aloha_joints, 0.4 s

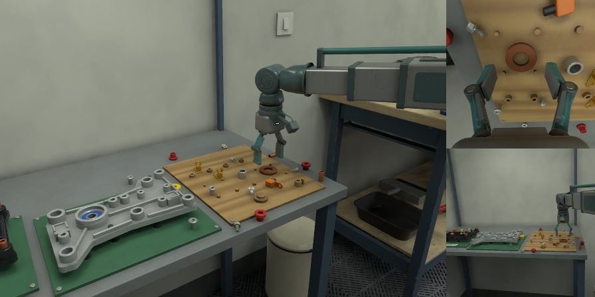R joints 66 86 85 85 0 -86 24, 302 -576 45, 0 0 -100, 100 0 0, 69. Torso joints 657. Base. Camera 916 139 464, -50 -78 -38, -84 55 -1
[1.158, 1.497, 0.085, 0.085, -0.001, -1.493, 0.413, 0.72, 0.657, 0.000, 0.000, 0.000]

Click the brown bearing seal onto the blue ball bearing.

[1.153, 1.453, 0.086, 0.086, -0.007, -1.456, 0.488, 0.72, 0.657, 0.000, 0.000, 0.000]
